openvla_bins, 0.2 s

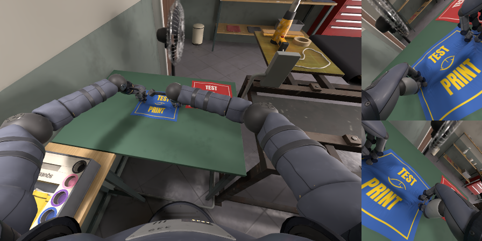R -30 -77 747, 0 61 79, 9 -79 61, 0, tips 16 51 120, 25 60 127, 4 71 125, -13 59 122, -28 61 109. L -218 -110 776, 0 62 78, -33 74 -59, 0, tips 13 -57 120, 22 -48 123, 3 -59 124, -13 -52 122, -28 -54 109. Base. Head 0 52. Camera 557, 0 -62 -79

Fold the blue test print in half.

128 128 127 128 128 128 0 128 128 128 128 128 128 128 128 128 128 128 128 128 128 128 128 126 126 128 128 128 0 128 128 128 128 128 128 128 128 128 128 128 128 128 128 128 128 128 128 128 128
